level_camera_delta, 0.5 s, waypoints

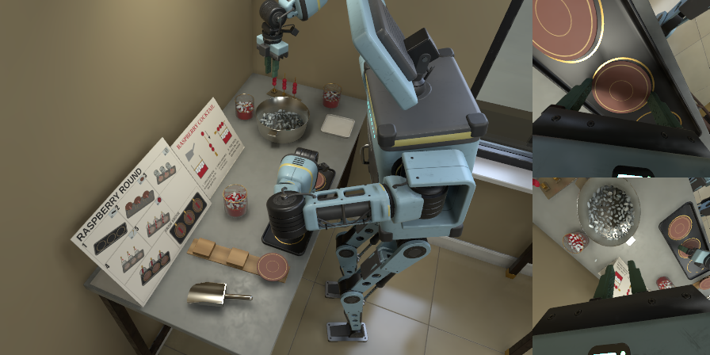R 27 783 1232, 0 100 -1, 66 -1 -75, 24. L 135 1093 892, 0 100 0, 29 0 -96, 97. Base. Camera 1970, 1 74 68, 100 -1 0

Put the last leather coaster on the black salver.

R500500500 L500495500500500500513
